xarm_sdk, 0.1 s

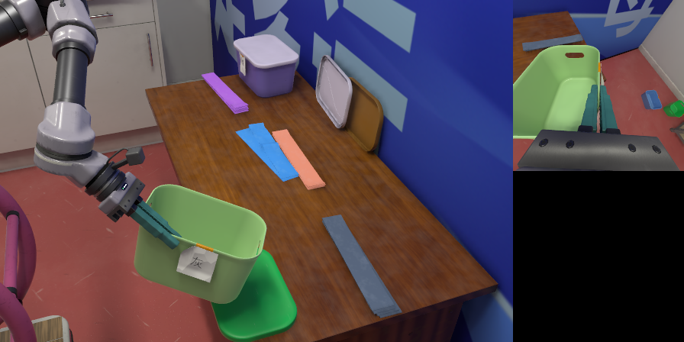R 718 -371 977, 59 -40 -70, -50 -86 6, 4. Camera 641 -1065 1626, 26 76 -59, 94 -33 -1
arm.set_servo_cartesian([718.1, -371.0, 977.1, 174.9, -45.4, -26.7])
arm.set_gripper_position(39)

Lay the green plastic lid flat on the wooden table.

arm.set_servo_cartesian([759.0, -331.6, 969.8, 177.6, -48.0, -25.2])
arm.set_gripper_position(0)
